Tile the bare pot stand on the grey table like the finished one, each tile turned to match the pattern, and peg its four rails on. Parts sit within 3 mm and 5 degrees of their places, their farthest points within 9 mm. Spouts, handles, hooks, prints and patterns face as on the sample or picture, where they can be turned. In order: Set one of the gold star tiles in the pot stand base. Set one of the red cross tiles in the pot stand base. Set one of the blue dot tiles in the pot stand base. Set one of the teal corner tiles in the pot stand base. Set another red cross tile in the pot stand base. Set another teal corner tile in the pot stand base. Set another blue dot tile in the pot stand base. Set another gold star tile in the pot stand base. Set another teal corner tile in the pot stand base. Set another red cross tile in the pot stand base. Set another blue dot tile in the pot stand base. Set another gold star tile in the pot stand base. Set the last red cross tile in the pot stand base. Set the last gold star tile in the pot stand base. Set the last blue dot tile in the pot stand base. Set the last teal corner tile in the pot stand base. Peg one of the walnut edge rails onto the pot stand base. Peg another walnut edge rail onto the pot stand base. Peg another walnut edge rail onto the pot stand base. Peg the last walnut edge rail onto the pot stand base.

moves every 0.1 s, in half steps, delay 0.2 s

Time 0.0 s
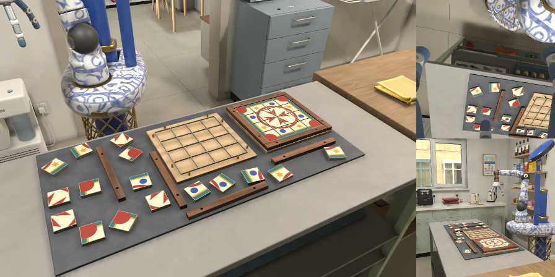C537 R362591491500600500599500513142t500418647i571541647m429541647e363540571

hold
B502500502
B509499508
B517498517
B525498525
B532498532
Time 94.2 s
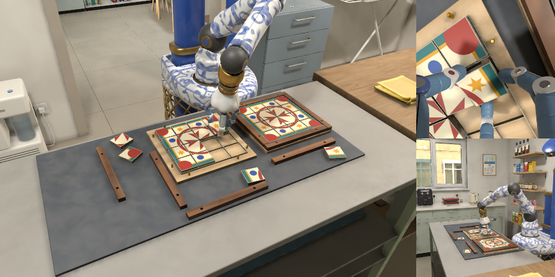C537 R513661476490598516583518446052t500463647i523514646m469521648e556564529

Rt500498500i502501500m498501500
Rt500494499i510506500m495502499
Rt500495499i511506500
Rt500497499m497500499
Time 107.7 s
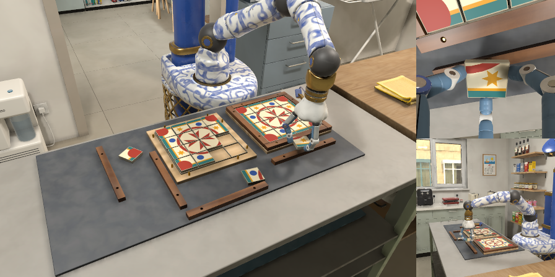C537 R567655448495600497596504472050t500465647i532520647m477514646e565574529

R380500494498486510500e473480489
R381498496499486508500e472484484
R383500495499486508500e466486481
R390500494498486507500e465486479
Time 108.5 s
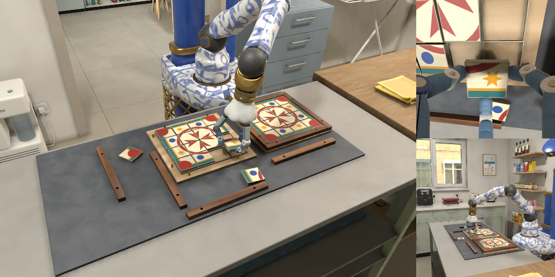C537 R518655445486599492599513492050t500465647i532520647m478514645e551566521

Ri493494498
hold
hold
R500508497503498503500
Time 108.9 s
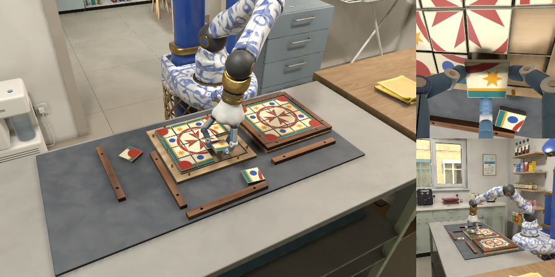C537 R513656444485599492599514493050t500465647i531521647m477514645e550566520

R499514496
R500518497
R500518500t500504499i495495499m501499500
R500514500t500501500i498498500m501500500
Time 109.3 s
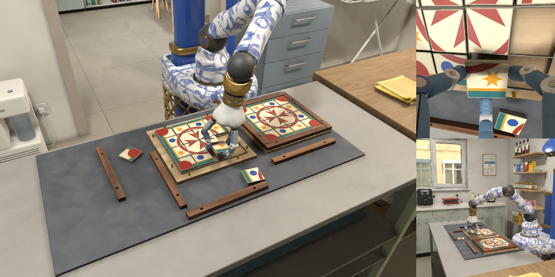C537 R513659444484598493599516495050t500465647i531521647m477514646e551568519

R500510500t500499500i501500500m499500500
Rt500499500i501500500m499501500
R500500500t500498500i502501500m498501500
Rt500498500i502501500m498502500
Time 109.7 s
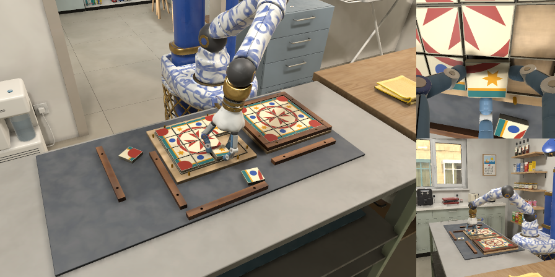C537 R513661444484598493599516494052t500464647i532521647m477514646e551569518

Rt500495500i505503500m493504500
Rt500494499i507502499m489506500
Rt500496499i507502499
Ri506501500m493503501
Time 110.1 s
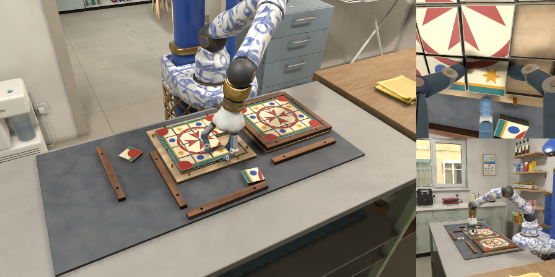C537 R513661444484598493599516494060t500460647i535523647m472517646e551569518

Ri502500500
R500496500
R500478500
R502462499501496502500i499499500
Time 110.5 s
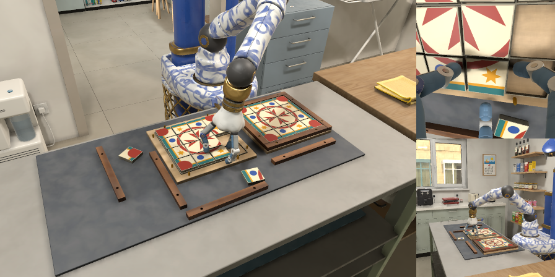C537 R513661444484598493599516494072t500457647i540524646m464521647e551569518

R516468487504482499500i498498500e494496499
R531484472509462495500i497498500e487504484
R547496457512442493500e478512469
R558500448514428489500e472520459
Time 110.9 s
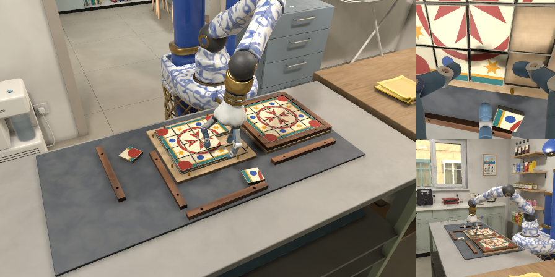C537 R516655442485599494599515505071t500457647i539523646m463521647e549568518

R564506443513422487500e469528453
R563510444510424487500e471534451
R546512458507440489500
R528510475504462492500
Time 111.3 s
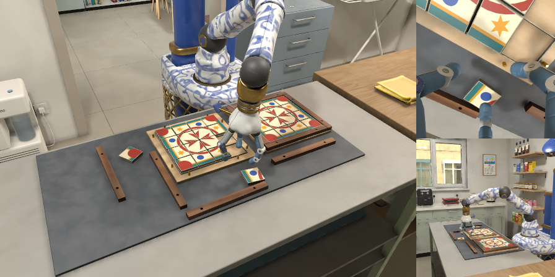C537 R529656431494600498583505556070t500457647i537522646m463521647e543574508

R516506487501482494500
R505502496
hold
hold
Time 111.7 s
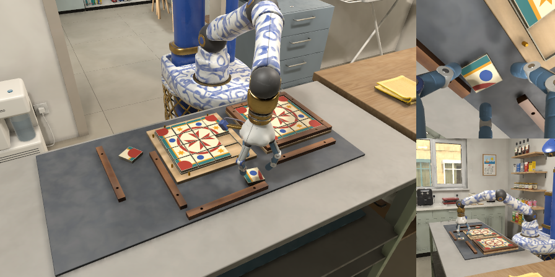C537 R535657426499600500566500575070t500457647i537522646m463521647e541577505

R500518497
R499534496499502498500
R499534496
R499526498t500503500i498499500m503499500
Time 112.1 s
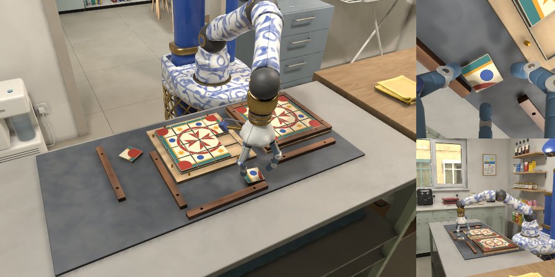C537 R535660426500600500566500575070t500457647i537522646m463521647e541578504

R500518500t500508500i493496500m508496500
R500510500t500512500i490494500m511494500
Rt500512500i490494500m511494500
Rt500499500i490494500m499500499
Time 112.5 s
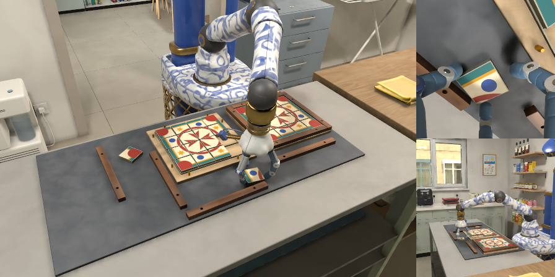C537 R535665425500600500567500574058t500463647i532518647m468519647e541580503

Ri490494500
Rt500504499i499500500m504495499
Rt500510498i498499498m510493498
Rt500513497i497498497m514492497
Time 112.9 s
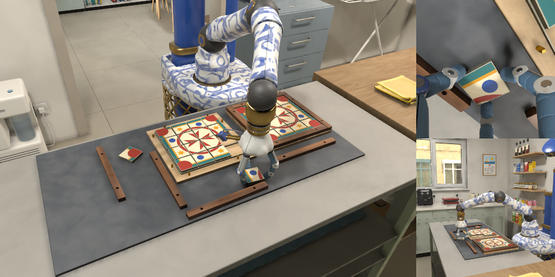C537 R534665425500600500567500574053t500462647i523513647m467520647e541579503

Ri495497497
Rt500510498i495497498m511490497
Rm510489497
hold
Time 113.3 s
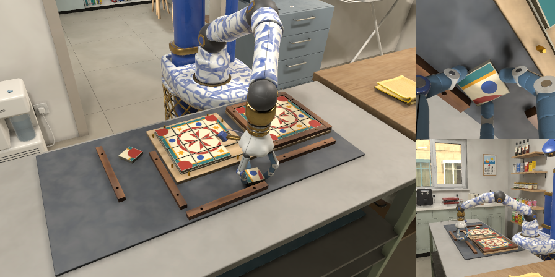C537 R535665425500600500567500574050t500465647i524514646m470521647e541579503

R500496500
R500478500t500508498i496498499m508490497
R500458503500502500500i497498499
R496460511498520501500i497499500m507490498
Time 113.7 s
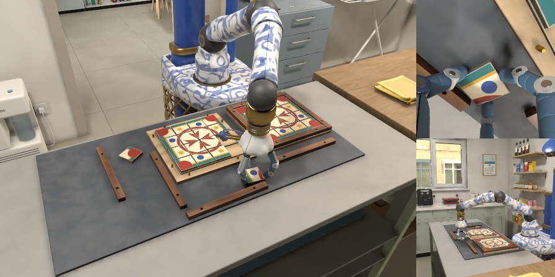C537 R535662425500600500567500574051t500465647i524514646m470520647e541579503

R492472519498542504500t500507498i498499500m507491498e519484521
R490478529498566504500e528482529
R488478536497582503500e529478536
R484484541495588504500m507491497e530482537
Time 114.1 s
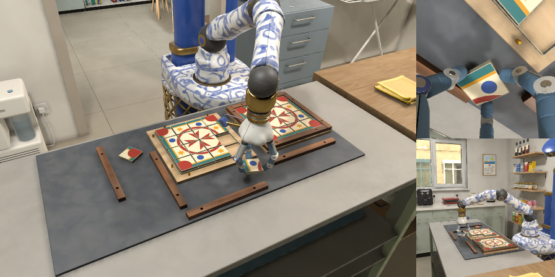C537 R533656430498600498590503543051t500465647i524514646m469520647e544574508

R486494540495590504500i499499499e532488536
R486498540494590502500e532492533
R484500541493590503500m506491498e534496532
R486500540491590502500e534498532
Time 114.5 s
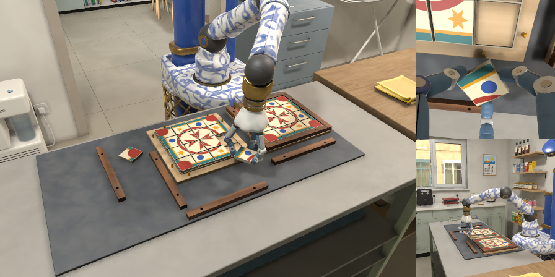C537 R529655439494600496597505476051t500465647i525514646m469520647e551571516

R486500540491590502500e535502531
R485500538491588502500e535506531
R486500540490588500500e535510531
R484498541489590499500e535512531
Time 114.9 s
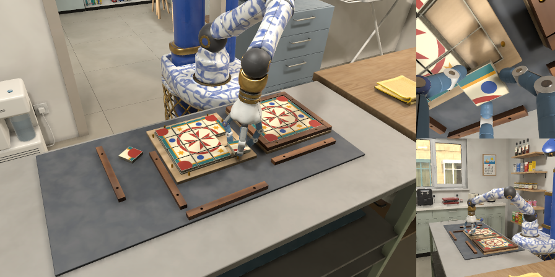C537 R526655446491599494567502426051t500465647i525514646m469520647e558571523

R486498540487590500500e537516530
R486500540487588500500e537520530
R486500540486586499500e534522526
R485502535486580499500e532524523
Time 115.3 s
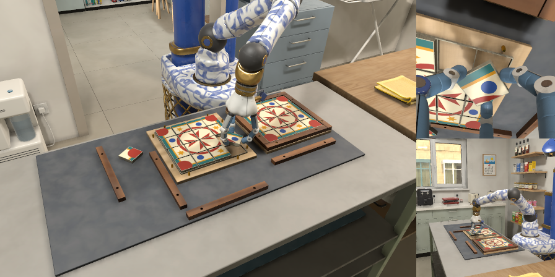C537 R522655456486599492496492400051t500465647i525514646m469520647e566574530

R487506531489572499500e529526517
R492506525492554499500
R495506517494536499500
R496502508497518500500
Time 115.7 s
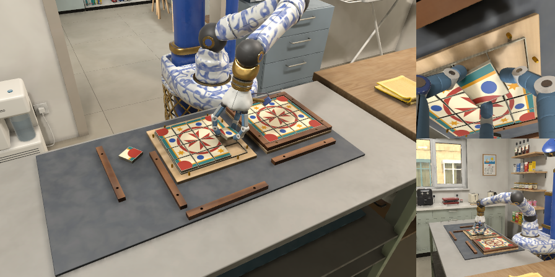C537 R520656462484598491451484414051t500465647i525514646m469520647e572579535

hold
R500500500500500500500
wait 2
R500506500501502502500
R500516500503502503500
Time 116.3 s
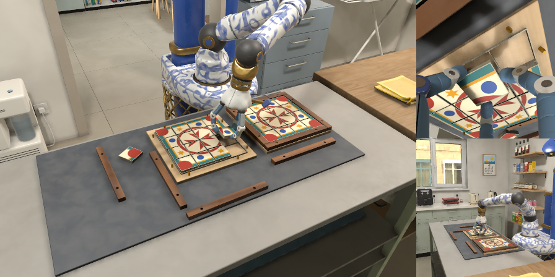C537 R519656463483598491446483417051t500465647i525514646m469520647e573579535

R499520498
R497518500t500505499m505494499
R498514501t500502500i499500500m502498500
R500510500t500499500i501500500m499500500
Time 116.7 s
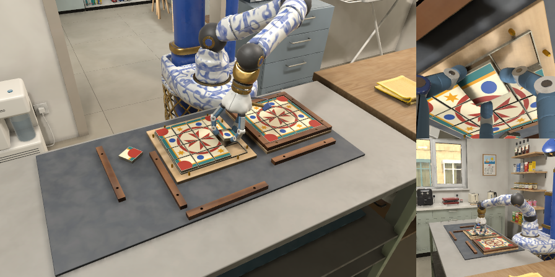C537 R519660463482598492446484418051t500465647i525514646m469520647e574582534

Rt500499500i501501500m499500500
R500500500t500498500i502501500m498501500
Rt500497500i503502500
Rt500494500i507504500m495502499
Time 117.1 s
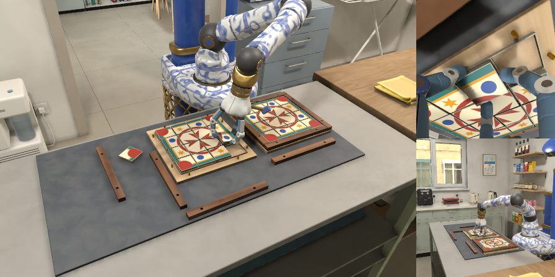C537 R519662463482598493446484417055t500463647i526515646m467521648e574582534

Rt500491499i510505500
Rm497500499
Rt500493500i505503501
Rt500496500m500499500
